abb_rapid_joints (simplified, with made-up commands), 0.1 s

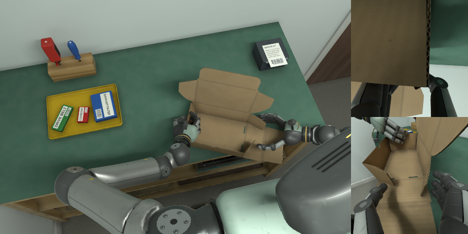R joints -11 57 -29 101 -25 22 114, 409 -191 864, 40 83 -39, 90 -44 0, 99, tips 0 -60 145, 23 58 147, 0 58 147, -23 57 146. L joints 52 46 -111 112 29 -44 -25, 518 84 889, 75 -35 -57, 40 91 -3, 7, tips 0 14 145, 23 -16 145, 0 -11 147, -23 -6 146. Torso joints 845. Base. Camera 48 245 2004, 40 -9 -91, -22 -98 0
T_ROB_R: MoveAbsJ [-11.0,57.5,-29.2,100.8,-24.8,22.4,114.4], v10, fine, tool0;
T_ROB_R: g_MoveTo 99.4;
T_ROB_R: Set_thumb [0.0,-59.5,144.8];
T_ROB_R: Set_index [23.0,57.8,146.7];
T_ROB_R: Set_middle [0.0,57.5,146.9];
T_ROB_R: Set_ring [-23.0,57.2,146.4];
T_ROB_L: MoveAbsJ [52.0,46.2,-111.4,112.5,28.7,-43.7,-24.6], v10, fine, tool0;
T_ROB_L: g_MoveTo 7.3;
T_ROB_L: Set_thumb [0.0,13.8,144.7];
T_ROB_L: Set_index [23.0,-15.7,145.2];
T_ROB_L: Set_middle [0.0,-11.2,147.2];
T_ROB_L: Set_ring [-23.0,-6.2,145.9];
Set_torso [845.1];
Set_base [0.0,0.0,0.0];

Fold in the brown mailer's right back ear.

T_ROB_R: MoveAbsJ [-11.4,57.4,-29.2,101.5,-24.6,21.7,114.4], v40, fine, tool0;
T_ROB_R: g_MoveTo 90.9;
T_ROB_R: Set_thumb [0.0,-53.7,144.9];
T_ROB_R: Set_index [23.0,52.9,146.7];
T_ROB_R: Set_middle [0.0,53.7,146.9];
T_ROB_R: Set_ring [-23.0,52.1,146.4];
T_ROB_L: MoveAbsJ [51.9,46.0,-111.4,111.9,27.9,-43.8,-23.9], v50, fine, tool0;
T_ROB_L: g_MoveTo 0.0;
T_ROB_L: Set_thumb [0.0,4.9,141.0];
T_ROB_L: Set_index [23.0,-16.0,145.5];
T_ROB_L: Set_middle [0.0,-4.8,145.4];
T_ROB_L: Set_ring [-23.0,-1.7,144.3];
